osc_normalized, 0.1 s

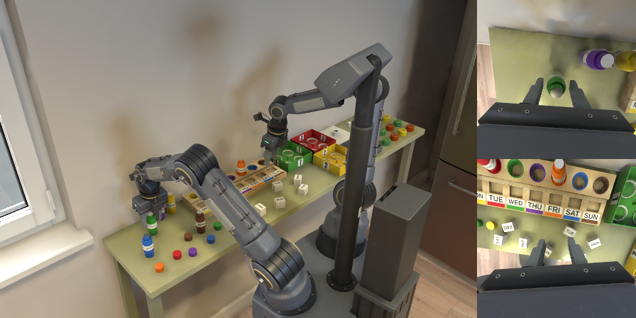R 422 -220 162, 16 2 -99, 12 -99 0, 42. L 591 224 59, 15 -2 -99, -13 -99 0, 49. Camera -459 908 1053, 58 -62 -53, -74 -67 -2

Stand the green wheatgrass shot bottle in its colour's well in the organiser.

[0.000, 0.000, 0.000, 0.000, 0.000, 0.000, 0.24, -0.005, 0.003, -0.012, 0.000, 0.000, 0.000, 0.48]
